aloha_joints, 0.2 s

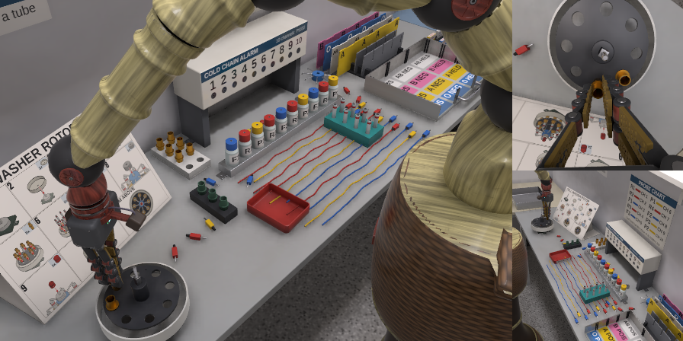R joints -26 43 28 68 0 41 16, 648 303 121, 0 0 -100, -18 98 0, 15. Torso joints 411. Base. Camera 175 729 871, 29 -70 -65, -93 -38 0
[-0.455, 0.754, 0.488, 1.185, -0.002, 0.707, 0.278, 0.11, 0.411, 0.000, 0.000, 0.000]

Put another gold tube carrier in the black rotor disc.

[-0.455, 0.762, 0.488, 1.180, -0.002, 0.704, 0.278, 0.06, 0.411, 0.000, 0.000, 0.000]
